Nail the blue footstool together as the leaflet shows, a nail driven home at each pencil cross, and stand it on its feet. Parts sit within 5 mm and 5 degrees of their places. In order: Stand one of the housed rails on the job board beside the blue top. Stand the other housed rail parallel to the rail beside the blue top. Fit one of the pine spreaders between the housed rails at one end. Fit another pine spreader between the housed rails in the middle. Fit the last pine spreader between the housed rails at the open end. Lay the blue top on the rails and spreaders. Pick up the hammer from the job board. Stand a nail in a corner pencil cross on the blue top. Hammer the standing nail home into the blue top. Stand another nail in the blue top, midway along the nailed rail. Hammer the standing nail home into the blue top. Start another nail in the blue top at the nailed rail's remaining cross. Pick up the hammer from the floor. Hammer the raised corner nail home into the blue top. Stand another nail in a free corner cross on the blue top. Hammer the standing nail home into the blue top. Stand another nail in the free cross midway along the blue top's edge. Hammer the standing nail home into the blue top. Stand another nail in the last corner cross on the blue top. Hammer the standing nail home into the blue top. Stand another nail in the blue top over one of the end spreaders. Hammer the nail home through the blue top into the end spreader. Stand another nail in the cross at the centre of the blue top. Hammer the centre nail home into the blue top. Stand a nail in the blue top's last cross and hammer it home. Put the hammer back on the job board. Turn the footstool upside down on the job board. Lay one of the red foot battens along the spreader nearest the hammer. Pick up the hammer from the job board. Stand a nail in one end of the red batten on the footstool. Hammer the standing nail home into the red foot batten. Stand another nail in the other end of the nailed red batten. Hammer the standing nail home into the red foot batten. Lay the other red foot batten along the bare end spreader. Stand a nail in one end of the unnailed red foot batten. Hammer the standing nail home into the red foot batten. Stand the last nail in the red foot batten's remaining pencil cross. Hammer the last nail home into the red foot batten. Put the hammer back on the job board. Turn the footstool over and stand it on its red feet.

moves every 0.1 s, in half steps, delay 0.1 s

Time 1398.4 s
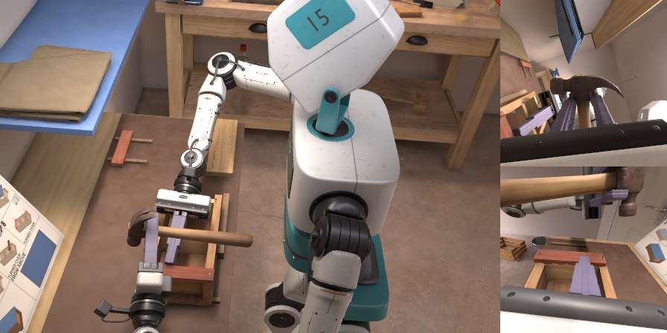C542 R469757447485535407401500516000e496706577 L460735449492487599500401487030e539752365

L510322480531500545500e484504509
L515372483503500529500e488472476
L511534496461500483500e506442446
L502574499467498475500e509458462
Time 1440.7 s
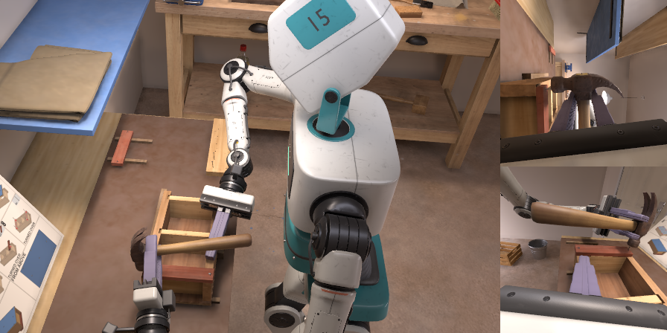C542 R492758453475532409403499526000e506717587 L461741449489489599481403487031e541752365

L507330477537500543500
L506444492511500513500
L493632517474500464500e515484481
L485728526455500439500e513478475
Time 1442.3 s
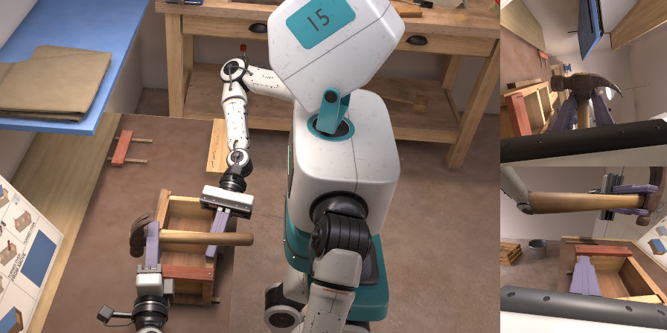C542 R492758453475532408403499526000e506717588 L462730447491498600500400498030e539746360

hold
hold
L538470463497500549500
L572444429493500597500
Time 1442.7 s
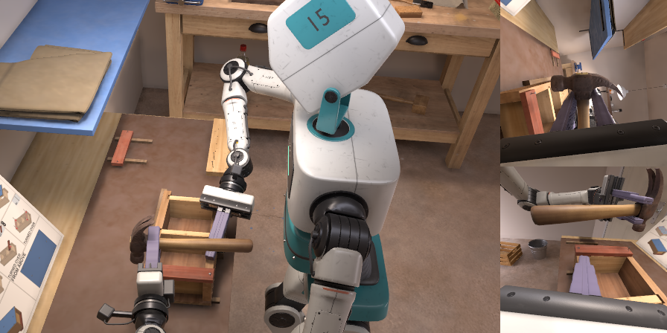C542 R492758453475532408403499526000e506717588 L463731446492500600504400501030e542746359

L576446430491500612500
L557460448492502614500
L542468459492502614500e515540535
L535472466492502606500
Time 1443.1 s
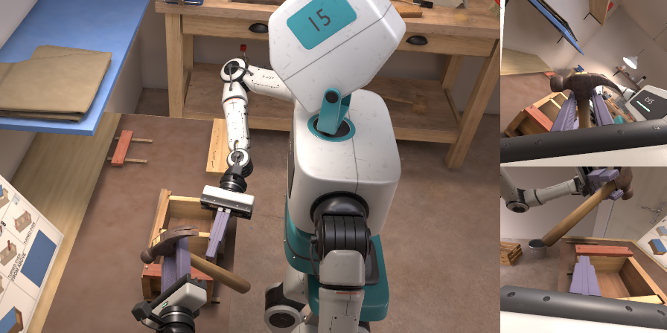C542 R492758453475532408403499526000e506717588 L477720432491500600578437507030e552752362

L522482478496502566500
L506494494499502523511
L498498501
hold
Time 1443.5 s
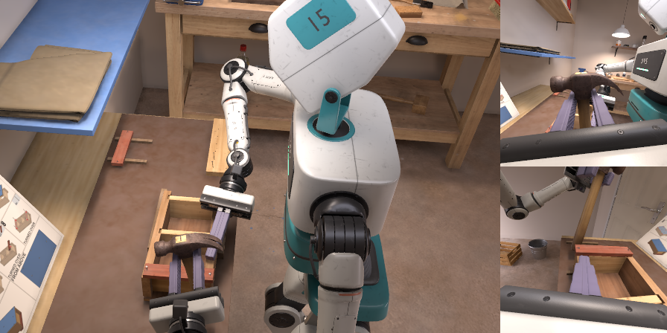C542 R492758453475532408403499526000e506717588 L481718428492500600596473508030e552755365

hold
hold
hold
L500498500500500500460
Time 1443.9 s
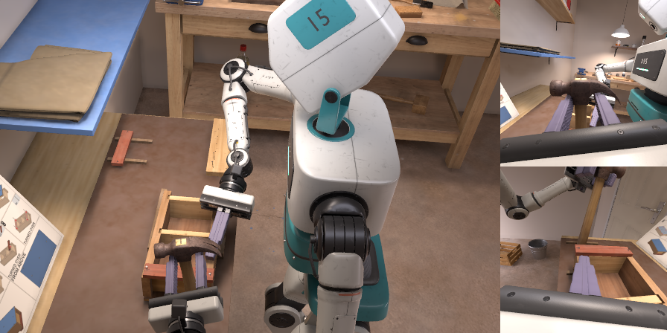C542 R492758453475532408403499526000e506717588 L481718428492500600596473508041e552755365

L500500500500500500460
L500500500500500500460
L500498500502500499460
hold
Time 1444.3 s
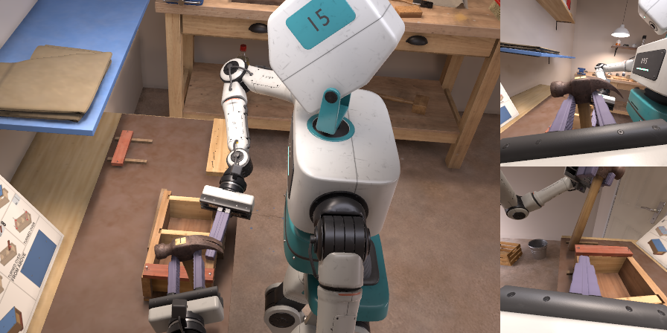C542 R492758453475532408403499526000e506717588 L481718428492500600596473507032e552755365

hold
L496500501500500494500
L484510516504500453500
L468520531507500410500
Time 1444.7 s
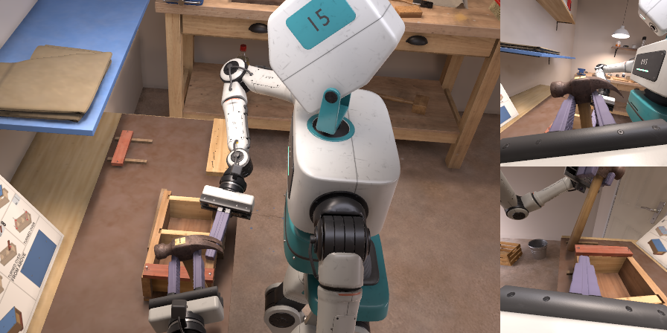C542 R492758453475532408403499526000e506717588 L481718429492500600594466507032e552754364

L458528541509500390500e490458461
L451534545509498388500
L433546561508498386500
L422554571508498394500
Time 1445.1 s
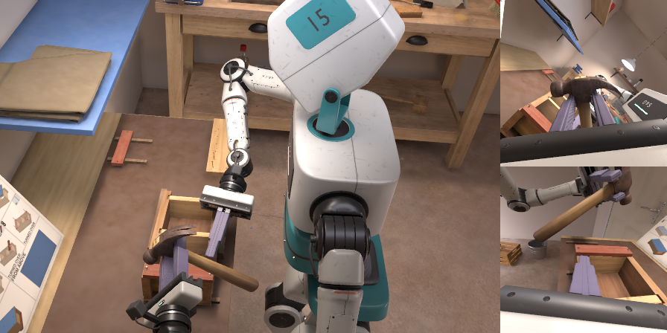C542 R492758453475532408403499526000e506717587 L471725439492500600539408503032e545746358

L446538549504498434500
hold
L500498500
L500498500
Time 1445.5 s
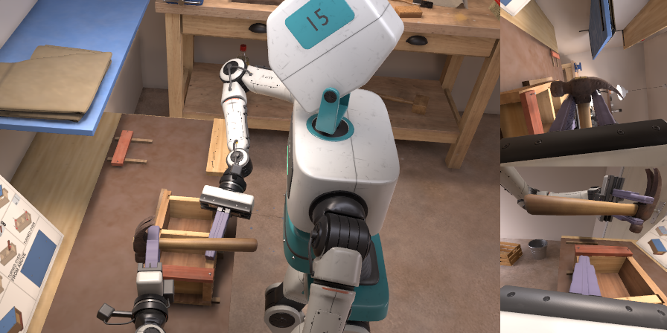C542 R492758453475532408403499526000e506717587 L462731447491501600500400501032e539745359

L498492501506502500500
L497452497532504509500
L494418494554504517500
L496440493540502513500
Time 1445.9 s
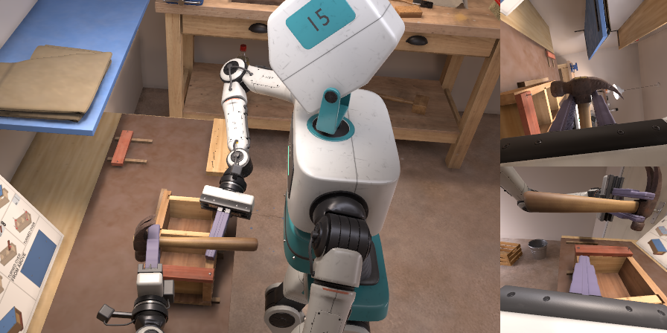C542 R492758453475532408403499526000e506717588 L462725446493485599505401485032e538752366

L496500501510500499500
L489642518471500461500e515486481
L486734528451500438500e513480475
L497550503492500488500e506496494
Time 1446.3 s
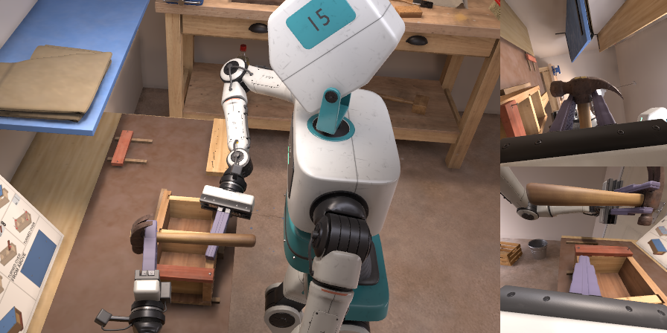C542 R492758453475532408403499526000e506717587 L460740449491489599490401488033e539752365

L511360482528498542500e493510511
L509334481534500542500
L508444493508502512500
L493634517472500465500
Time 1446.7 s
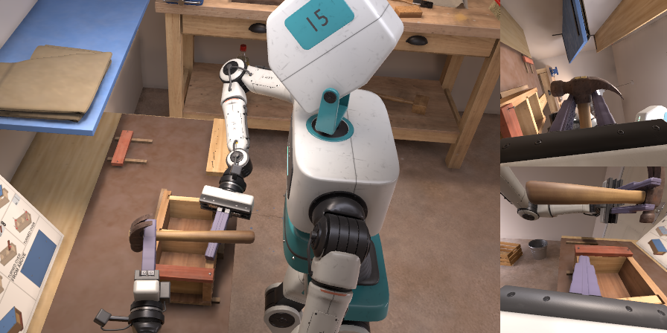C542 R492758454475531408403499526000e506717588 L461721446494474596508404474032e537754367

L483732526453500439500
L497548503492500488500e505496494
L509358482527498540500e492504507
L508334479536500541500
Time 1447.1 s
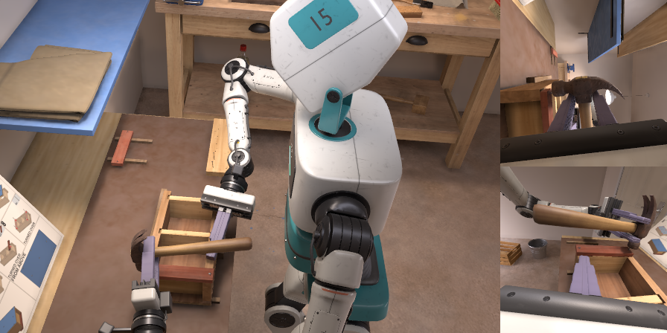C542 R492758453475532408403499526000e506717587 L461737448491486599494401485032e539753366

L508444491508502512500
L493634517472500465500
L483730526453500439500e513484481
L499548504492500488500e505496496
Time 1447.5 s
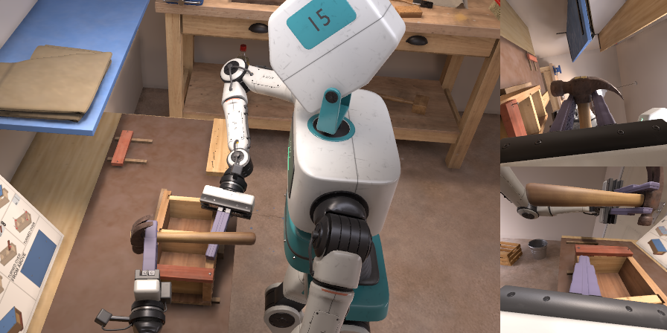C542 R492758453475532408403499526000e506717587 L460740449491489599490401488033e539752365

L510358480527498540500e493510511
L508334479537500543500e486514517
L506444492509502514500
L493634517472500465500
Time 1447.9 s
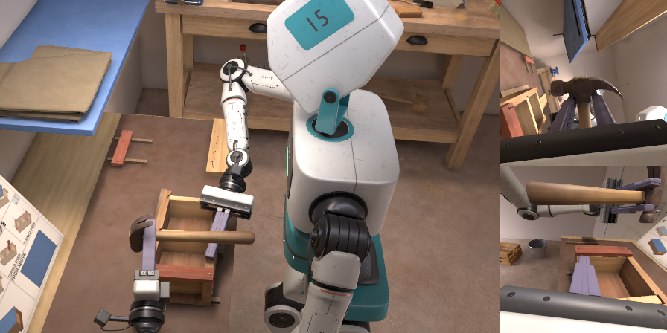C542 R492758453475532408403499526000e506717588 L461721446494474596508404474032e537753367

L485730526453500439500
L497546505494500487500e505496494
L509358481527498540500
L507334477536500541500
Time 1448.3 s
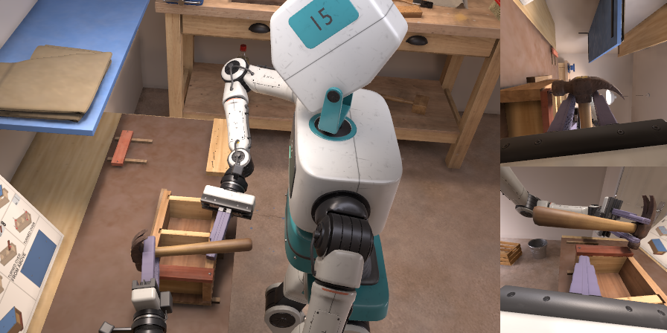C542 R492758453475532408403499526000e506717587 L461737448491486599494401485032e539753366

L508442493511502513500
L493634517472500465500e512488484
L483730526452500440500e512482477
L499548503492500488500e505498496
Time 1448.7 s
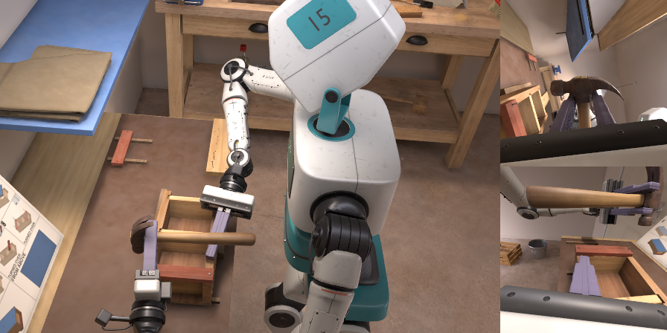C542 R492758453475532408403499526000e506717587 L460741449491489599489401488033e539752365

L511358482528498542500e493510513
L508334479537500543500
L506442492510502512500
L493632517471500463500
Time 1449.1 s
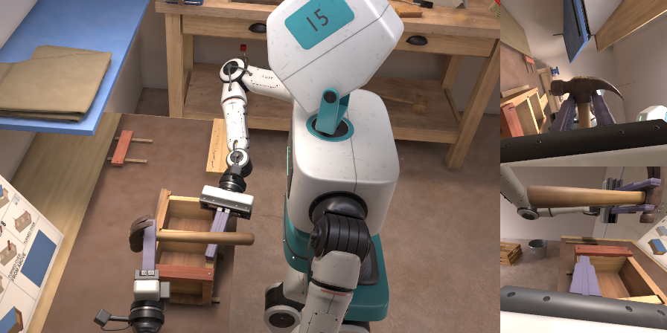C542 R492758454475532408403499526000e506717588 L461721446494474596508404475032e537753367

L485730526453500439500e512484479
L499548503494500489500e505496496
L509358481528498542500e493510513
L506334479534500542500e486514517
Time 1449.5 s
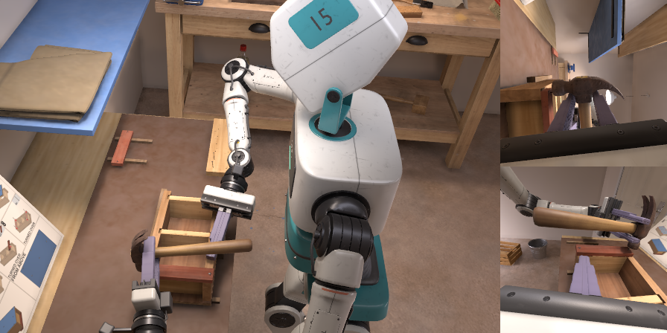C542 R492758453475532408403499526000e506717587 L461737448491486599494401485032e539753366

L506442494510502512500e492500502
L493632517474500464500e514490485
L485730526453500439500e513486481
L499548503492500488500e505498496
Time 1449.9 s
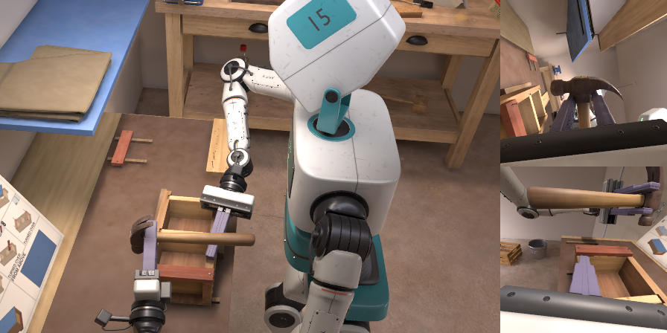C542 R492758453475532408403499526000e506717587 L460741449491489599489401488032e539752365

L511358482528498542500e493510513
L508334479537500543500
L506444492509502514500
L493634517472500465500
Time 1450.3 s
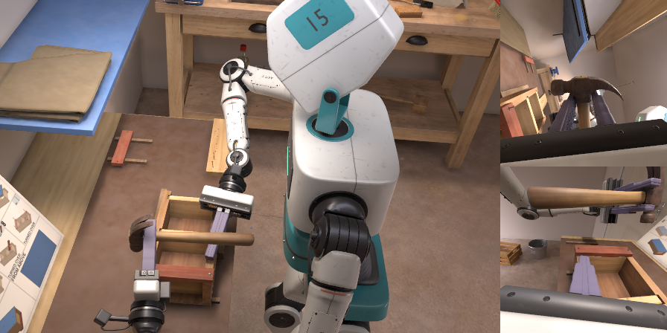C542 R492758453475532408403499526000e506717588 L461721446494474596507404474032e537753367

L485730526453500439500e512484479
L499546503492500488500e506494492
L509364481523498539500e495504504
L510378484506500532500
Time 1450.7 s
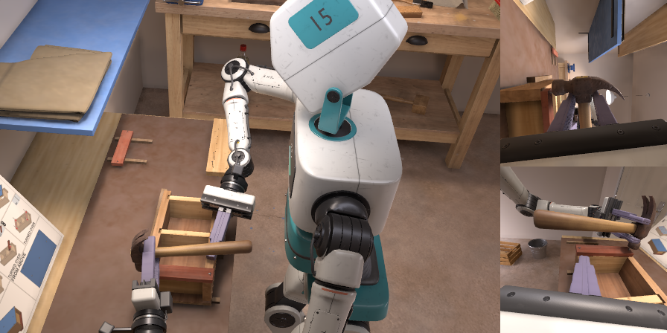C542 R492758453475532408403499526000e506717587 L461737448491486599494401486032e539753365

L515500500463500501500
L508546504465500490500
L499518498488500495500
L497500499
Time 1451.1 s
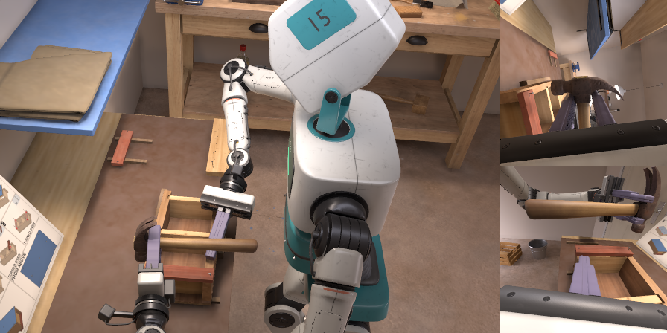C542 R492758453475532408403499526000e506717588 L462732447492499600499400499032e538745359

hold
L500490500505500503500
L499452496527500506500
L499420492547502510500
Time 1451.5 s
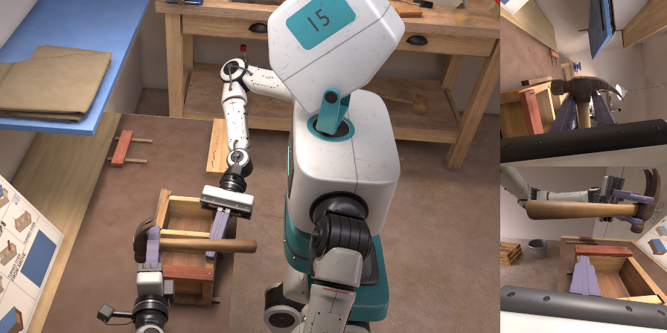C542 R492758453475532408403499526000e506717588 L462730447492496600501400496032e539748361

L499440492536502507500e497544545
L498500501510500497500e502524525
L489630518475500466500e514502498
L486736530451500438500e510490486
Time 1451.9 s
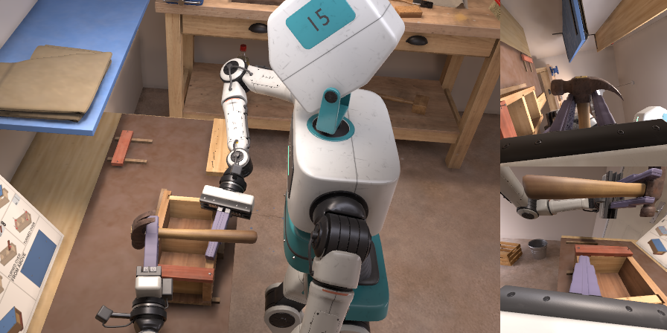C542 R492758453475532408403499526000e506717588 L462725447492479598501402479032e539753366

L496584508485500478500e507496496
L507372481524498536500e497510511
L505334475535498545500e488514516
L508410487515500522500e489500504
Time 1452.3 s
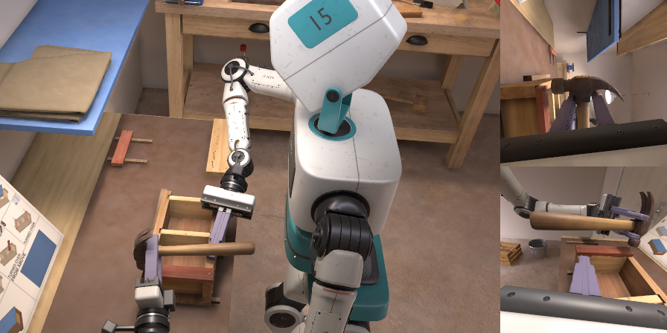C542 R492758453475532408403499526000e506717588 L461725447492478597501402478030e539754368

L496598514479500473500e510490486
L484738528450500436500e512482477
L494598508481500473500e507492489
L506370479524498536500e495508510
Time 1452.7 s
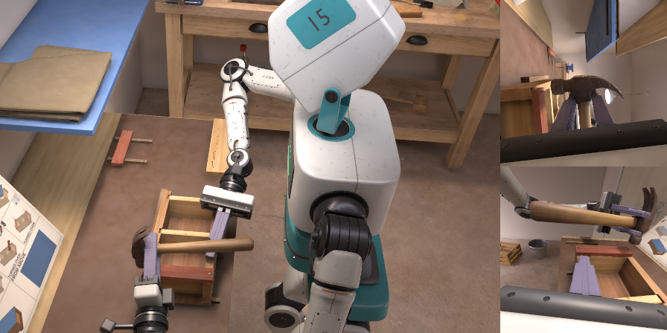C542 R492758454475532409403499526000e506717587 L460742449490492599483402490036e540753366

L507332477533500546500e488512516
L509410489e489500506
L496598514479500473500e512490486
L483738526450500436500e512484477
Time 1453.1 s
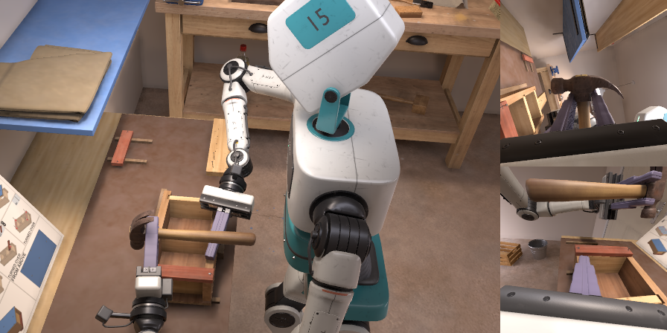C542 R492758454475532408403499526000e506717588 L462723447493478597503402478030e539753366

L494598508481500474500e508494491
L507370481525498538500e495508510
L507332477535500545500
L508410487515500520500
